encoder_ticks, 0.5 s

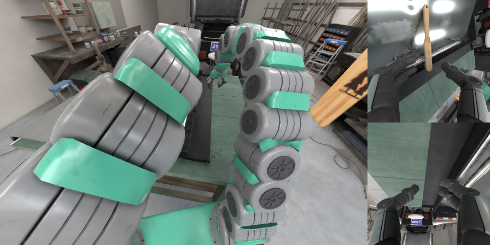R joints 5 9 4 17 -10 20 -87, 733 -352 1101, 41 -11 -91, 19 98 -3, 39, tips 0 -29 145, 12 28 147, -12 28 147. L joints -9 2 -22 19 36 19 161, 605 -112 1175, 61 -9 -79, 59 -61 53, 50, tips 0 34 146, 12 -33 146, -12 -33 147. Camera 31 -15 1495, 70 -13 -70, -18 -98 0
2106,2150,2093,2237,1932,2281,1059,39,0,-29,145,12,28,147,-12,28,147,1946,2071,1800,2265,2460,2262,3881,50,0,34,146,12,-33,146,-12,-33,147

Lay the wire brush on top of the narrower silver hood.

done
